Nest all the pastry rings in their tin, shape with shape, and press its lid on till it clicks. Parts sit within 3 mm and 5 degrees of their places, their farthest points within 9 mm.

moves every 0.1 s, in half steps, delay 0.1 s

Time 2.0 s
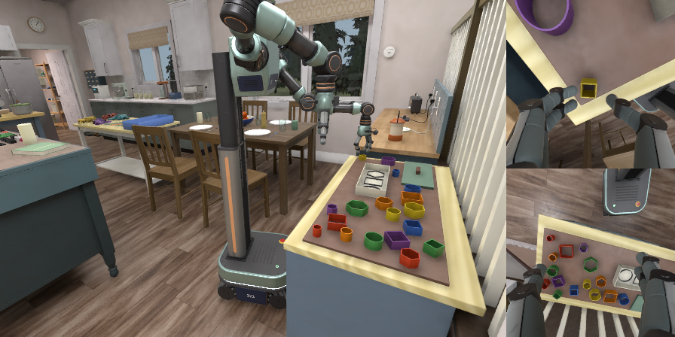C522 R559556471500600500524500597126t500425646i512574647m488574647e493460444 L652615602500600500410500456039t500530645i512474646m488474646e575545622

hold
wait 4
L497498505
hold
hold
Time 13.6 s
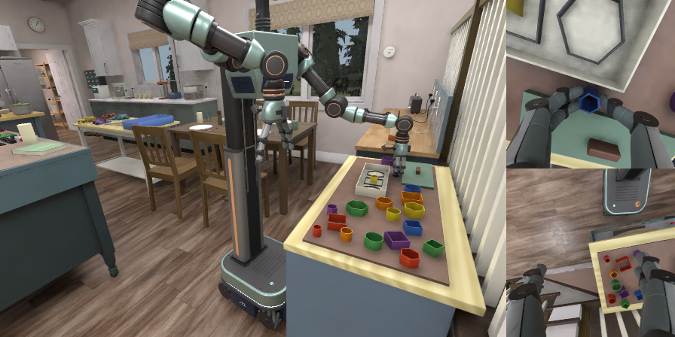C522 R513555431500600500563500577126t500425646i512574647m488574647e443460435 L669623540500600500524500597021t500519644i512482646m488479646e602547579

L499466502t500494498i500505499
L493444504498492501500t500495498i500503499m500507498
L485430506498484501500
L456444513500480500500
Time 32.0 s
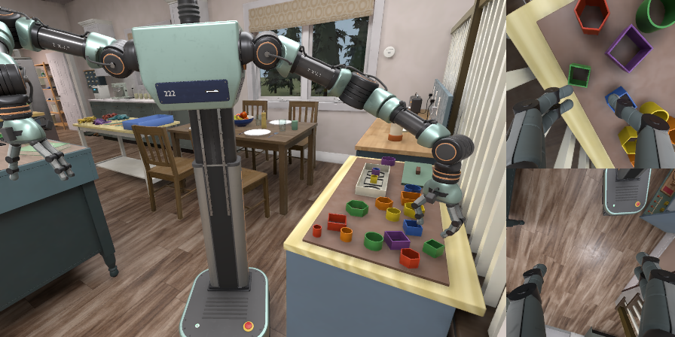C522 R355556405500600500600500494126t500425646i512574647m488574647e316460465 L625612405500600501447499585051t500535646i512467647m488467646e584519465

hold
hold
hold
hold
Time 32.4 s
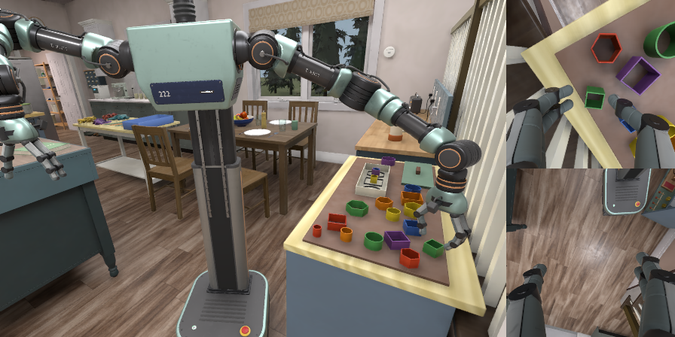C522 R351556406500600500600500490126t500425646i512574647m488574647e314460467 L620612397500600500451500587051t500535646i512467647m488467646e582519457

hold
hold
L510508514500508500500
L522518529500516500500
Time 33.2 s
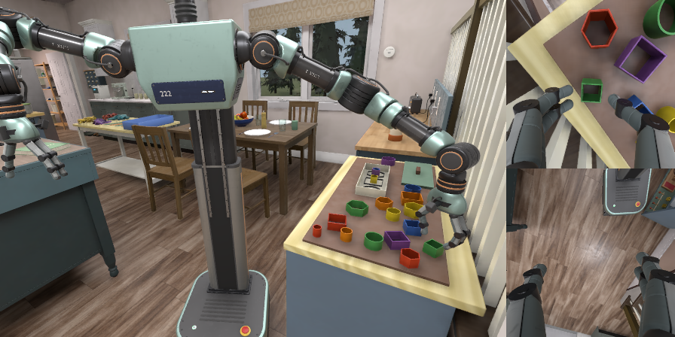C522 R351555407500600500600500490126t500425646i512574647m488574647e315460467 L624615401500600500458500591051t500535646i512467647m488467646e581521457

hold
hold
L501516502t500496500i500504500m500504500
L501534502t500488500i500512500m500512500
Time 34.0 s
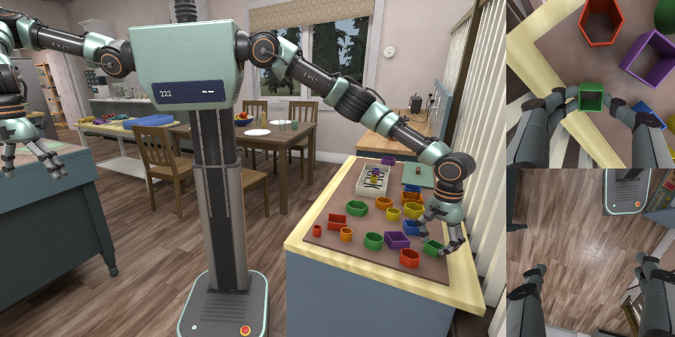C522 R351555406500600500600500490126t500425646i512574647m488574647e315460467 L624622401500600500458500591034t500526646i512475647m488475647e577527453

Lt500489497i500508498m500508498
L501496502m500508498
L501484502i500508498
L501466502
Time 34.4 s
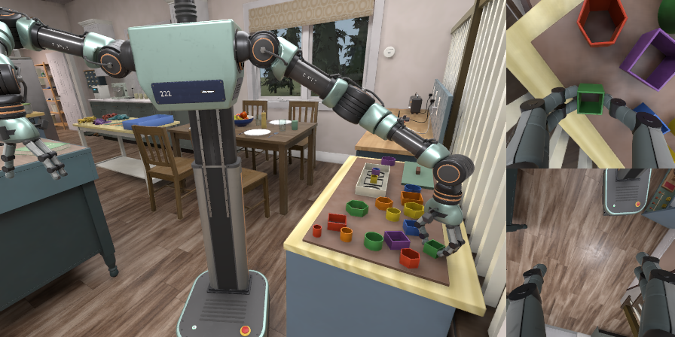C522 R351555406500600500600500490126t500425646i512574647m488574647e315460467 L624623401500600500458500591032t500524645i512476646m488476646e577527454

L500440506
L497428513
L495442520
L491468523
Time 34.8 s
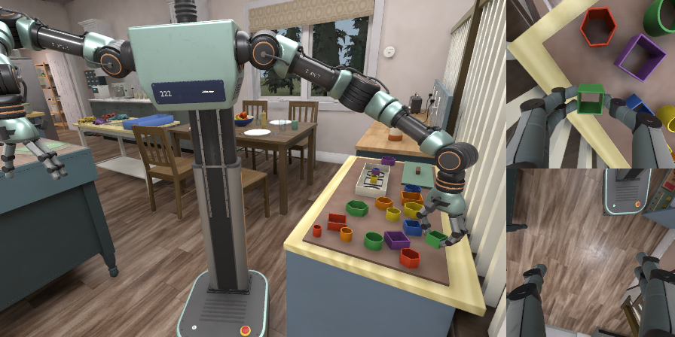C522 R351555406500600500600500490126t500425646i512574647m488574647e315460467 L624613402501600500458500591032t500524645i512476646m488476646e583517459

L494488516
hold
L498498501
hold
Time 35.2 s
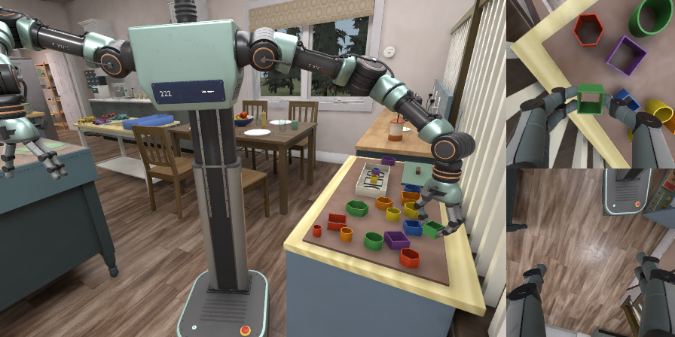C522 R351555406500600500600500490126t500425646i512574647m488574647e315460467 L623609405500600500458500591032t500524645i512476646m488476646e586508461

hold
B500500506
B502499517
B504499531
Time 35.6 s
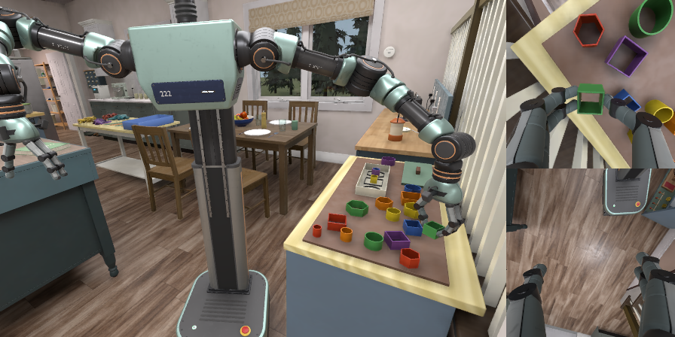C522 R351555406500600500600500491126t500425646i512574647m488574647e315460466 L623609405500600500458500591032t500524645i512476646m488476646e586508461

B506498543
B507498554
B508498563
B509498570
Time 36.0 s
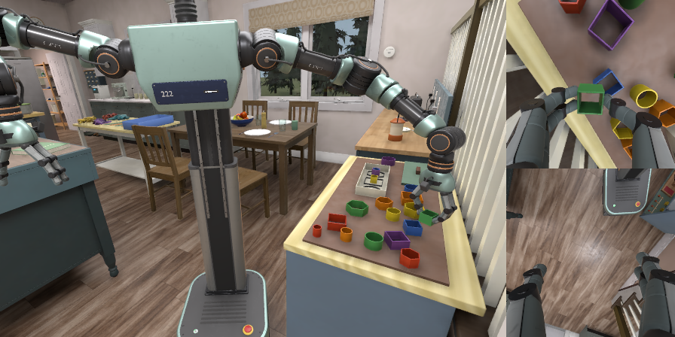C522 R361555393500600500600500502126t500425646i512574647m488574647e317460449 L631609424500600500447500585032t500524645i512476646m488476646e587508475

B510497578
B510497580
B510497581
B510497579
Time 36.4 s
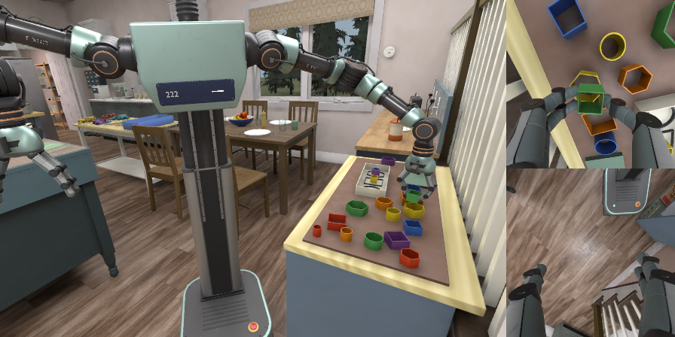C522 R382555372500600500597500523126t500425646i512574647m488574647e328460417 L639609460500600500430500572032t500524645i512476646m488476646e586508500

B510497578
B510498571
B509498564
B507498555
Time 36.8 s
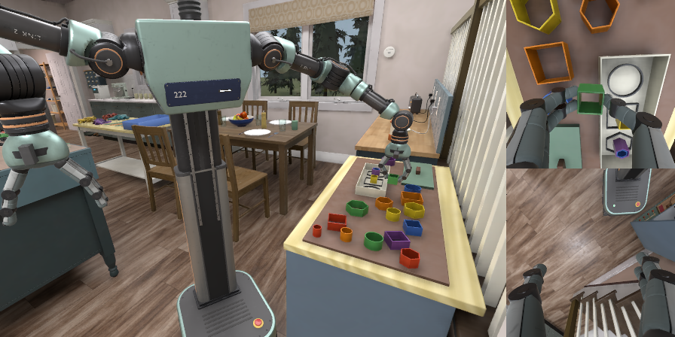C522 R407555355500600500590500544126t500425646i512574647m488574647e345460388 L639609497500600500417500555032t500524645i512476646m488476646e578508525

B505498544
B504499531
B502499518
hold
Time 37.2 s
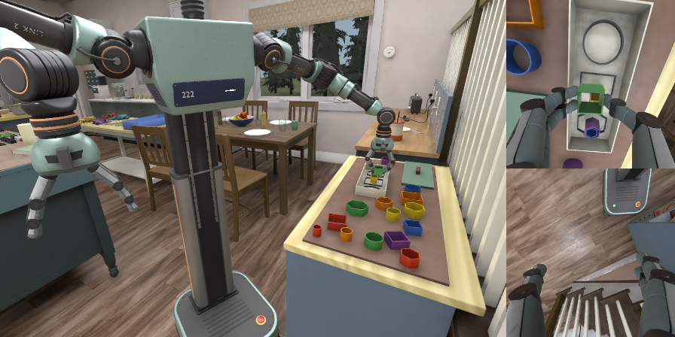C522 R425555348500600500583500556126t500425646i512574647m488574647e359460371 L636609521500600500410500543032t500524645i512476646m488476646e571508540

hold
hold
hold
hold
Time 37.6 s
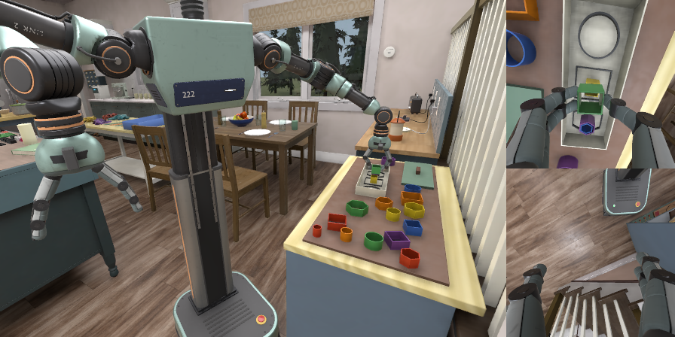C522 R426555348500600500582500557126t500425646i512574647m488574647e359460371 L635609522500600500409500542032t500524645i512476646m488476646e571508541

L497506505500506500500
L496512507500512500500
L496514507500512500500
L497510505500508500500
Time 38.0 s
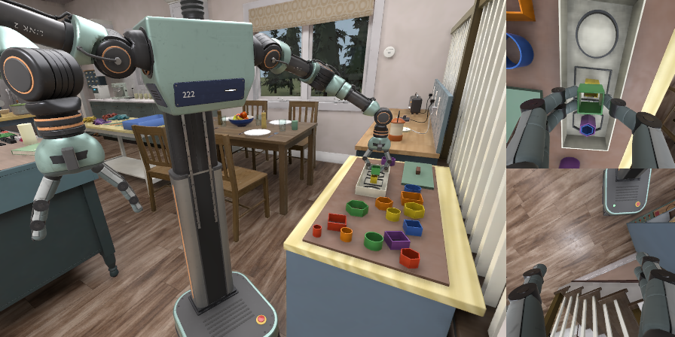C522 R426555348500600500582500557126t500425646i512574647m488574647e359460371 L635611522500600500412500547032t500524645i512476646m488476646e570511540

L496508501
L498504501
hold
hold
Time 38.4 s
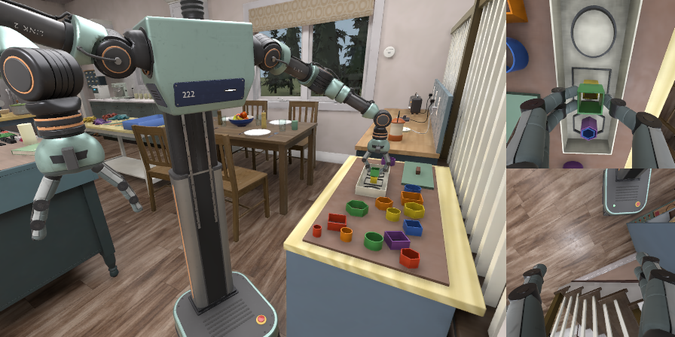C522 R426555348500600500582500557126t500425646i512574647m488574647e359460371 L635613522500600500413500549032t500524645i512476646m488476646e569513540

hold
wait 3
L500498500
hold
hold
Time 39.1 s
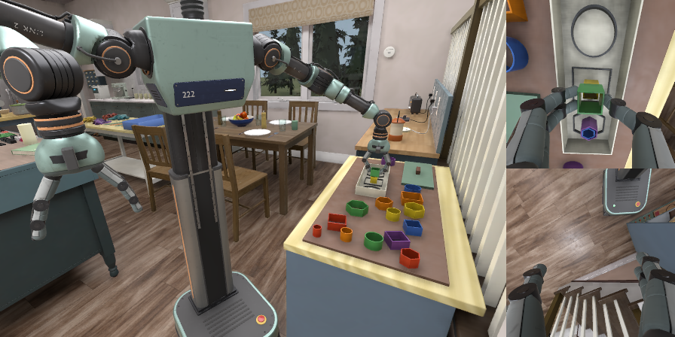C522 R426555348500600500582500557126t500425646i512574647m488574647e359460371 L635613522500600500413500549032t500524645i512476646m488476646e569513540

L499496502
hold
L498498501498502501500
L498502501496504501500
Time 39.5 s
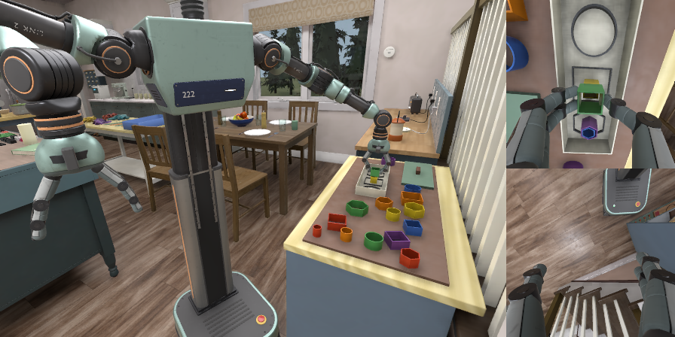C522 R426555348500600500582500557126t500425646i512574647m488574647e359460371 L635613523500600500413500549032t500524645i512476646m488476646e569513540

L498506501
L498508501
L498510501
L498510501
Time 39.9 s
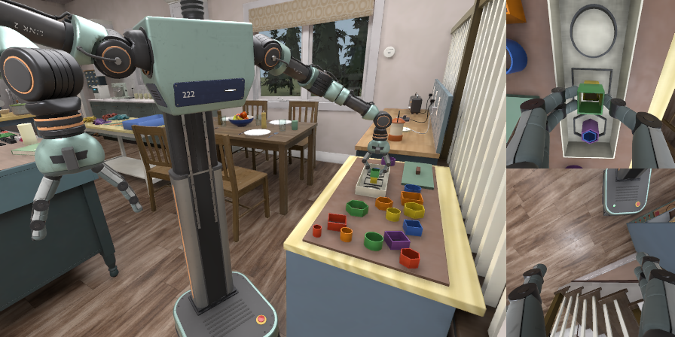C522 R426555348500600500582500557126t500425646i512574647m488574647e359460371 L635615522499600498414500551032t500524645i512476646m488476646e568516539

L498510501500498500500
L499510502
L499510502
L498508501
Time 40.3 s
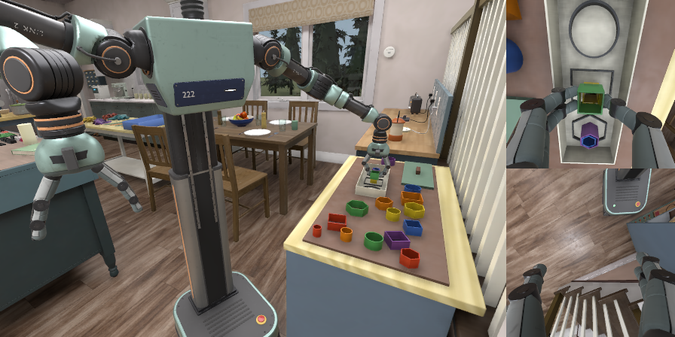C522 R426555348500600500582500557126t500425646i512574647m488574647e359460371 L635617523499600498413500550032t500524645i512476646m488476646e568519537

L496510501499498498500
L498510501
L498510501
L498508501
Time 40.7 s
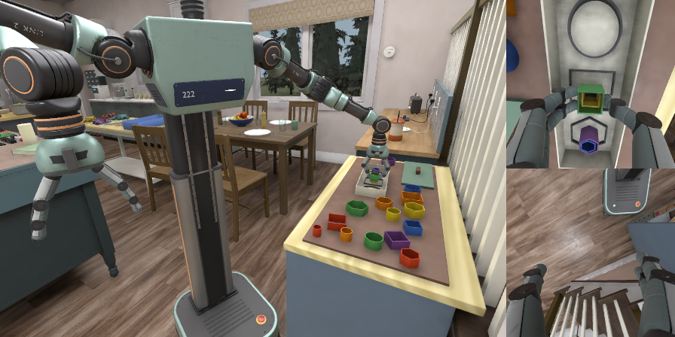C522 R426555348500600500582500557126t500425646i512574647m488574647e359460371 L635620522500600498413501549032t500524645i512476646m488476646e567522536

L499510502
L498510501
L498506501
hold
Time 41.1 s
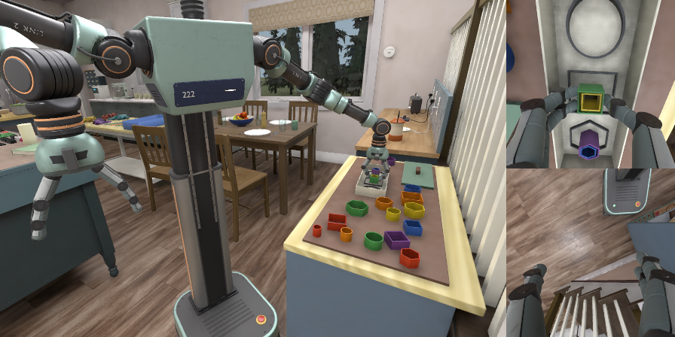C522 R426555348500600500582500557126t500425646i512574647m488574647e359460371 L635622523500600498413501549032t500524645i512476646m488476646e567524535

Li500507499m500509498
hold
Lt500492498i500506499m500507498
Lt500497499i500503499m500503499
L496500501t500501500i500499500m500499500
Lt500502500i500498500m500498500
Lt500503500i500497500m500497500
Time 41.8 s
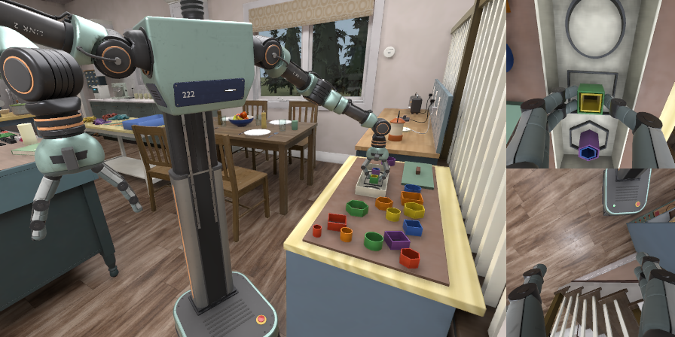C522 R426555348500600500582500557126t500425646i512574647m488574647e359460371 L635622523500600498413501549034t500526645i512475646m488475646e566524535

L498498501t500504500i500496500m500496500
L498494501t500505500i500496500m500496500
L498468501502504499500
L495438495504510499500i500498500m500498500
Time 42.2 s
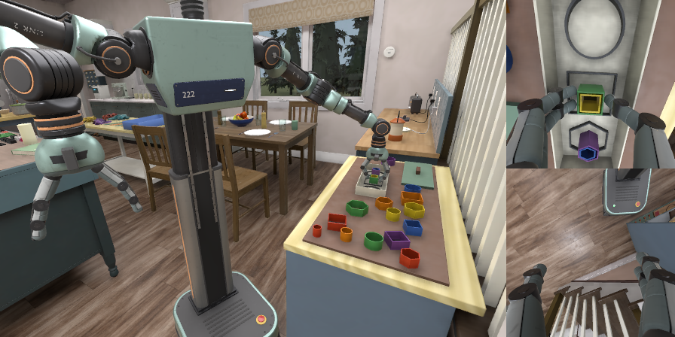C522 R426555348500600500582500557126t500425646i512574647m488574647e359460371 L635622522500600498413501549042t500530645i512471647m488471646e567522536

L483440473
L472462447i500499500
L462484423
L456494408
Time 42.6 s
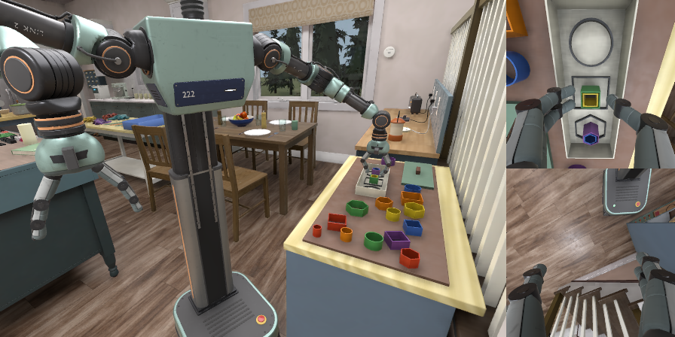C522 R426555348500600500582500557126t500425646i512574647m488574647e359460371 L632612517500600500415500553045t500532645i512470647m488470646e569510541

L448498404
L444498403
L442496405
L439498408
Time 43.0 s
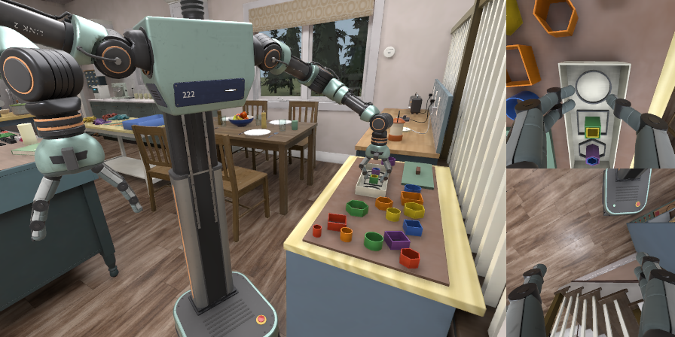C522 R426555348500600500582500557126t500425646i512574647m488574647e359460371 L622612497500600500415500553045t500532645i512469647m488470646e568513541

L435498409
L431498410
L430498413
L427498418
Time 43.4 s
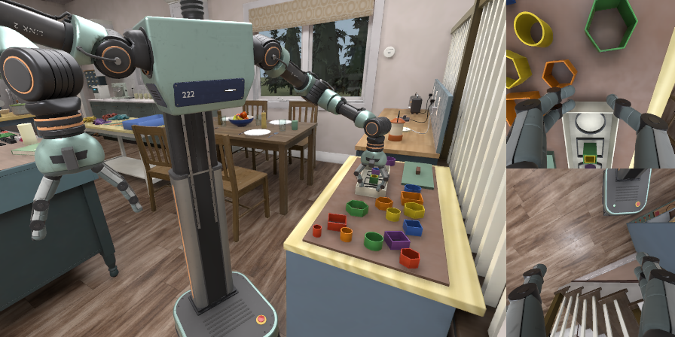C522 R426555348500600500582500557126t500425646i512574647m488574647e359460371 L607612476500600500415500553045t500532645i512469647m488470646e561530536

L423498419
L419498420
L416500423
L413500427
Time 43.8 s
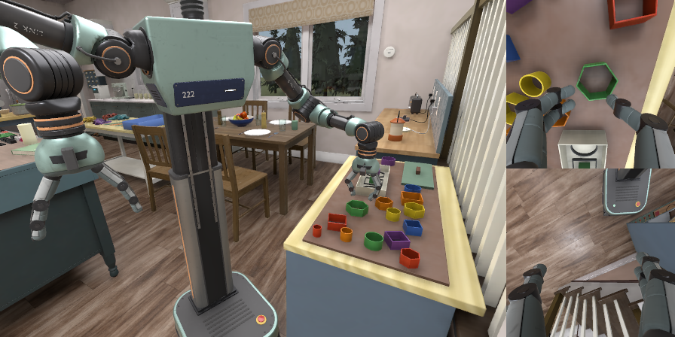C522 R426555348500600500582500557126t500425646i512574647m488574647e359460371 L594612460500600500415500553045t500532645i512469647m488470646e553542529

L410498430
L410498432
L407500435
L408498439500502500500
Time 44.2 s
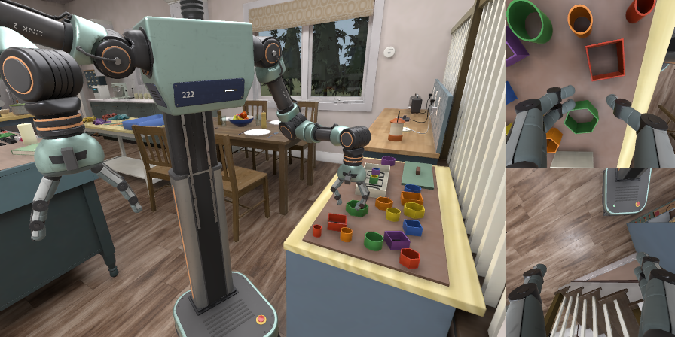C522 R426555348500600500582500557126t500425646i512574647m488574647e359460371 L576612445500600500415500553045t500532645i512469647m488470646e537557515

L403498443
L404500448
L415510458
L432520468
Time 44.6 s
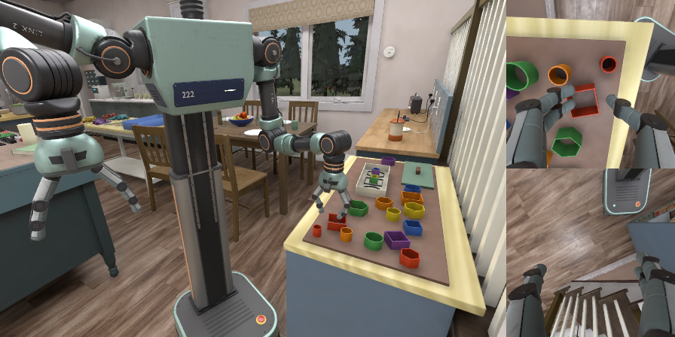C522 R425555347500600500582500557126t500425646i512574647m488574647e359460371 L556612433500600500415501553045t500532645i512469647m488470646e513565499

L461518483
L486510495
L499504502
L503502503
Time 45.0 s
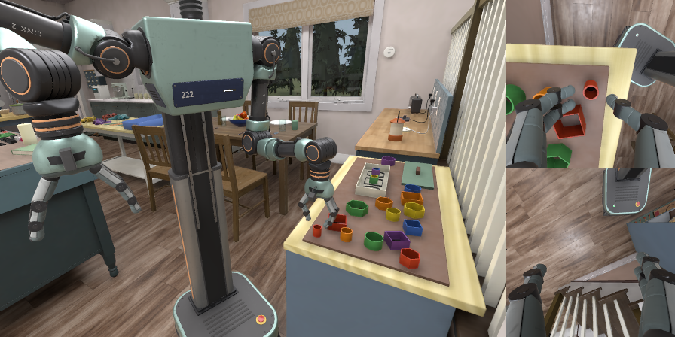C522 R425556347500600500582500557126t500425646i512574647m488574647e359460371 L547615428500600500416500553045t500532645i512469647m488470646e500565492

L501500502
hold
Lt500498500i500502500m500502500
L501514502t500490500i500511500m500510500
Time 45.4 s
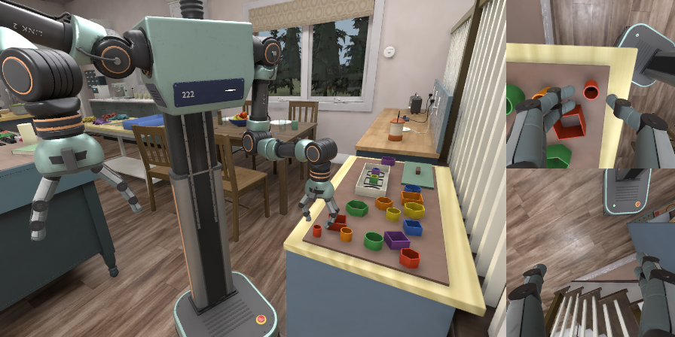C522 R425556347500600500582500557126t500425646i512574647m488574647e359460371 L547615428500600500415500553045t500532645i512469647m488470646e500565492

L501534504t500489500i500512500m500511500
L501540504t500489500i500511500m500511500
L499532504t500497499i500502499m500502499
L499518502t500499500i500502500m500501500
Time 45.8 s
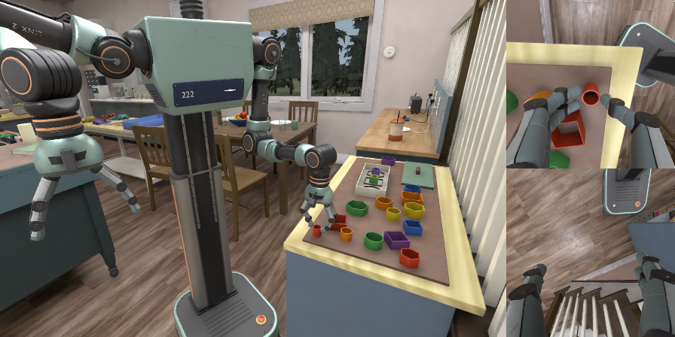C522 R425555347500600500583500557126t500425646i512574647m488574647e359460371 L547621428500600500415500553023t500521645i512481647m488480646e501565493

L499508502t500499500m500501500
Lt500494499i500505499m500505499
L501498502t500490497i500508498m500508498
L501486502t500490497i500509498m500508498
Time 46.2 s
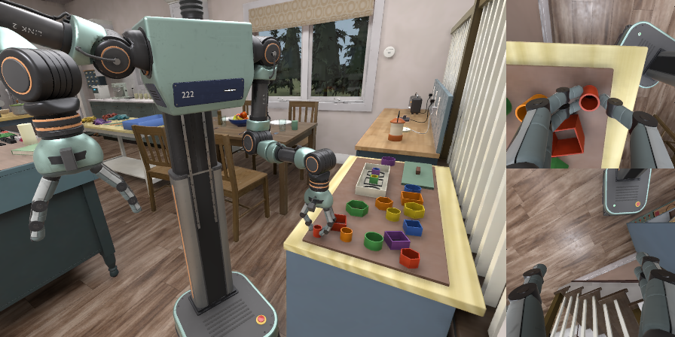C522 R425555347500600500582500557126t500425646i512574647m488574647e359460371 L546623428500600500415500553021t500519645i512481646m488481646e501565493

L501470504t500490497i500509497
L503446505501496502500
L509430510501490502500m500507498
L526440522
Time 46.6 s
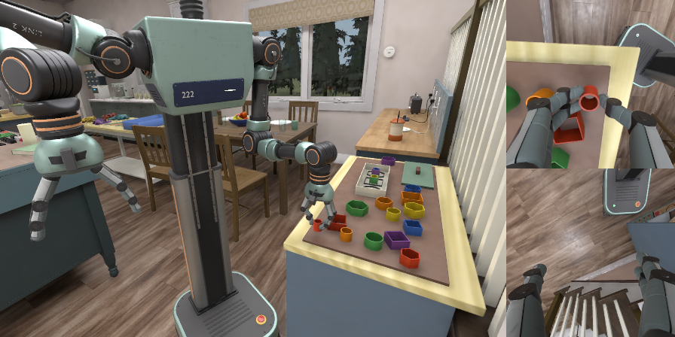C522 R425556347500600500582500557126t500425646i512574647m488574647e359460371 L547614429500600500414500551019t500519645i512482646m488482646e502565493

L547464539500496500500
L571486558
L587496573
L593500581
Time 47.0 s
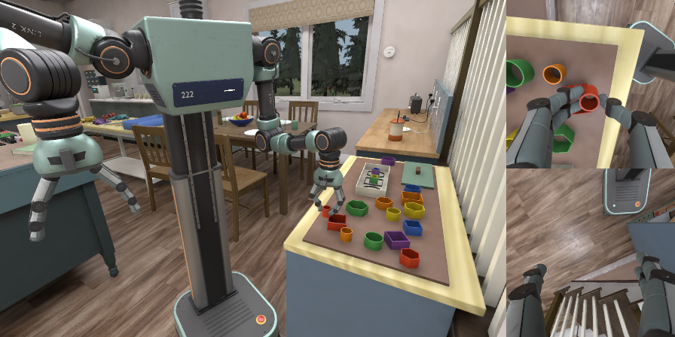C522 R425556347500600500582500557126t500425646i512574647m488574647e359460371 L557609437500600500413500549019t500519645i512482646m488482646e513565501

L591500582
L587498581
L588498583
L588498583
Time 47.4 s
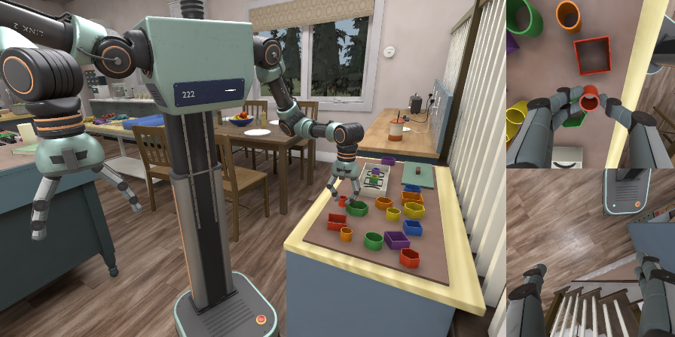C522 R426555348500600500582500557126t500425646i512574647m488574647e359460371 L576609454500600500413500549019t500519645i512482646m488482646e539554523

L588498585
L587500587
L587498587
L582498586
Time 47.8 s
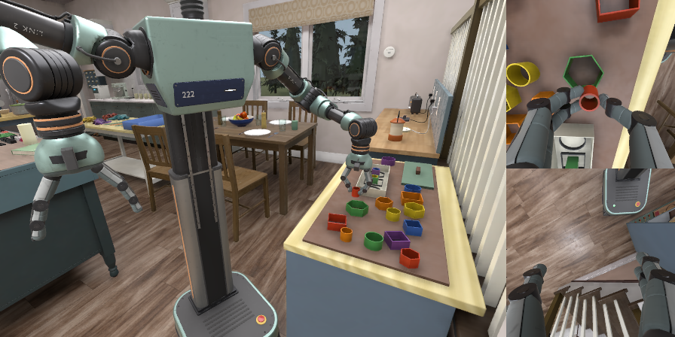C522 R426555348500600500582500557126t500425646i512574647m488574647e359460371 L594610471499600500413499549019t500519645i512482646m488482646e558531538

L580498587
L580498587
L583496588
L572502580
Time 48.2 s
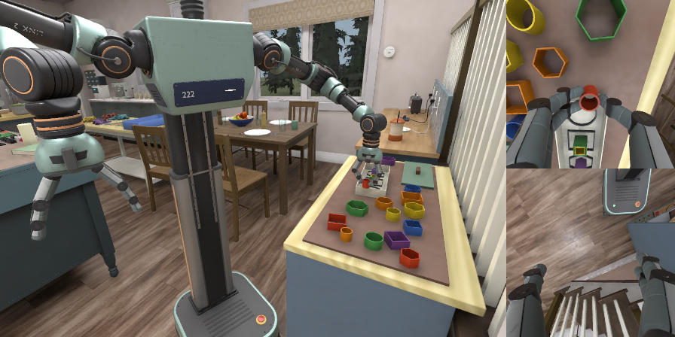C522 R426555348500600500582500557126t500425646i512574647m488574647e359460371 L613609491500600500413500549019t500519645i512482646m488482646e570507541

L559510569
L537514548
L520512530
L505508511
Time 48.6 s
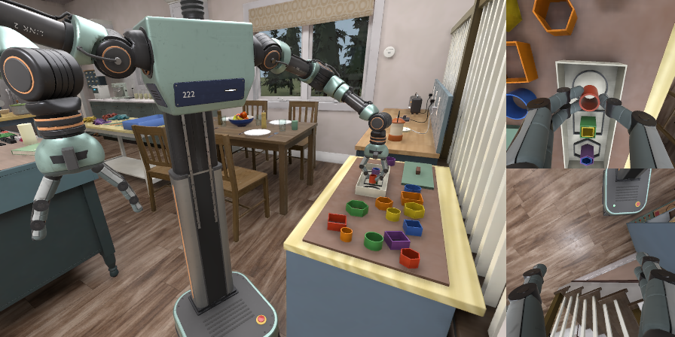C522 R426555348500600500582500557126t500425646i512574647m488574647e359460371 L622612501499600500413499549019t500519645i512482646m488482646e570509541

L501504504
L498502501
hold
hold
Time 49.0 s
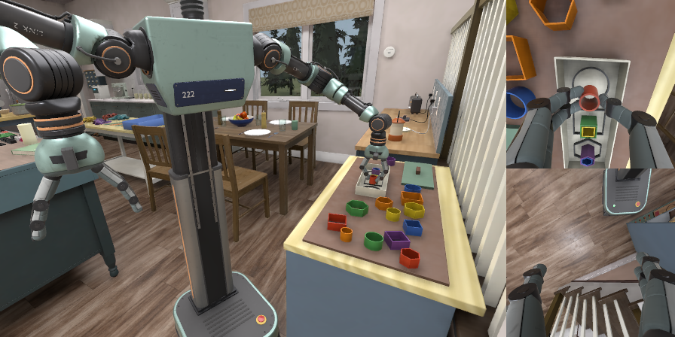C522 R426555348500600500582500557126t500425646i512574647m488574647e359460371 L623613502500600500413500549019t500519645i512482646m488482646e568512541

hold
L497508503
L495522503
L496534501498500499500
L498536501
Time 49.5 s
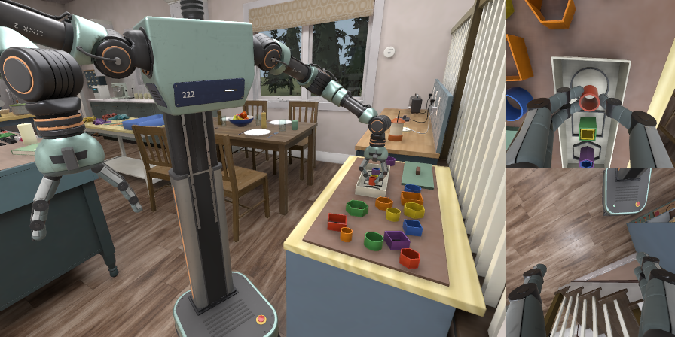C522 R426555348500600500582500557126t500425646i512574647m488574647e359460371 L623615502500600500413500549019t500519645i512482646m488482646e567515541

L498528501
L496518501
L498508501
hold
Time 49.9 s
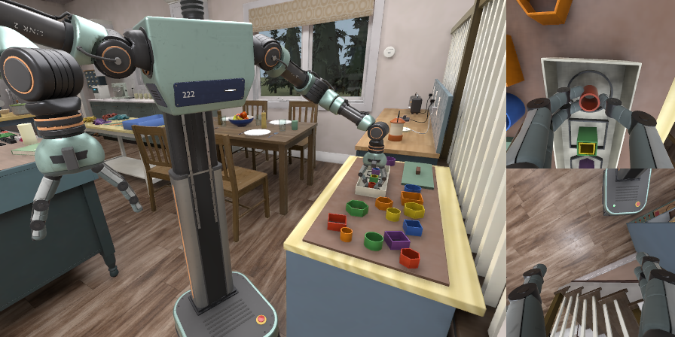C522 R426555348500600500582500557126t500425646i512574647m488574647e359460371 L622622502500600499413500549019t500519645i512482646m488482646e564523539

hold
hold
L499500502t500495498i500504499m500503499
Lt500501500i500501500m500501500
Lt500502500i500499500m500498500
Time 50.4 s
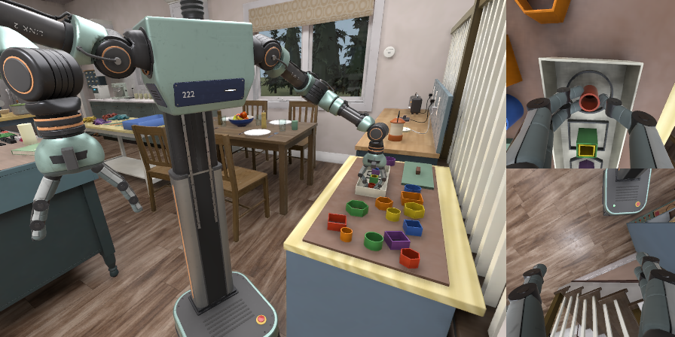C522 R426555348500600500582500557126t500425646i512574647m488574647e359460371 L623622502500600499413500549020t500519645i512482646m488482646e564524539

L498498501t500502500i500497500m500497500
L498498501t500503500i500496500m500496500
L498490501500498500500t500508500i500491500m500492500
L498462499500492500500t500513500i500487500m500487500
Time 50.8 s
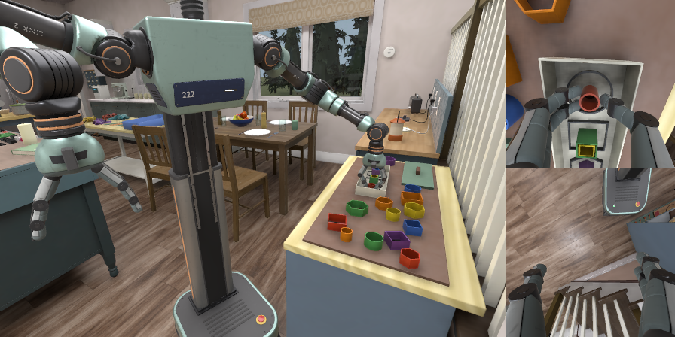C522 R426555348500600500582500557126t500425646i512574647m488574647e359460371 L623622502500600499413501549027t500523645i512479647m488479646e564524539

L494436491502488499500
L478444471
L460470448
L447488429
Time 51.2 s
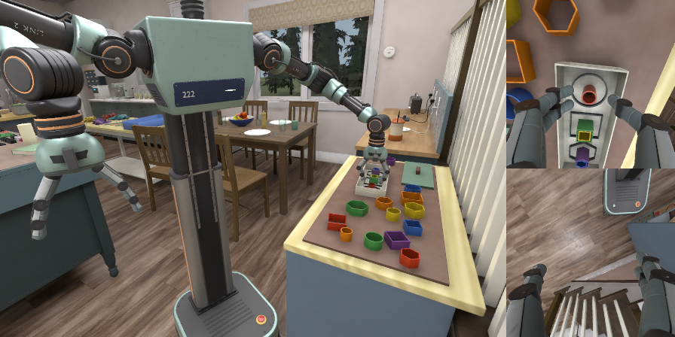C522 R426555348500600500582500557126t500425646i512574647m488574647e359460371 L620613498501600500410500544050t500534645i512467647m488467646e568512541

L441494414
L437498407
L437498407
L435498409
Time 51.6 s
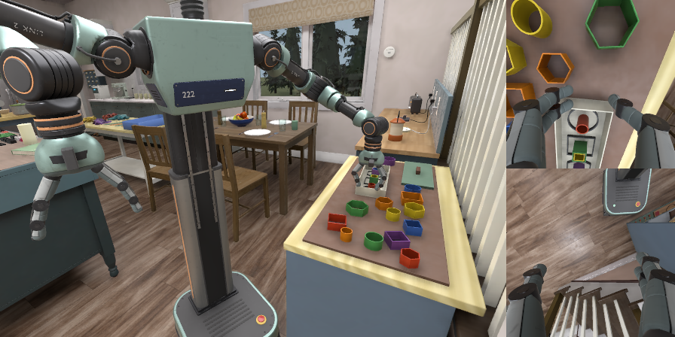C522 R426555348500600500582500557126t500425646i512574647m488574647e359460371 L606612478500600500410500544051t500535645i512467647m488467646e563525538

L435498407
L437498409
L435498407
L435500407
